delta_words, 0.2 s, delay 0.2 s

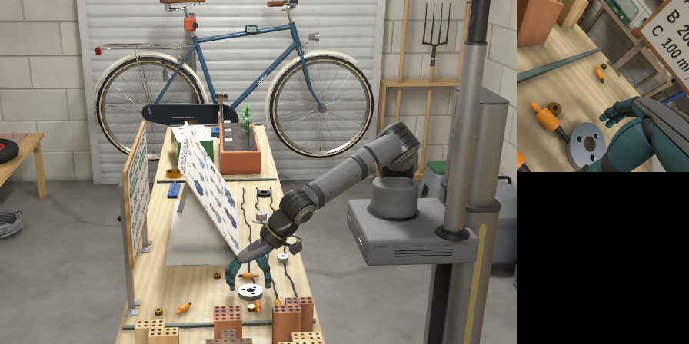R -16 740 1264, 0 100 0, -100 0 -6, 69, tips 13 -1 105, 20 80 105, 5 80 105. Base. Camera 766, 0 34 94, 100 0 0

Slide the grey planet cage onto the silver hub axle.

R down 13 tipaway 0 open 1t500500500i500500500m500500500 B500500500
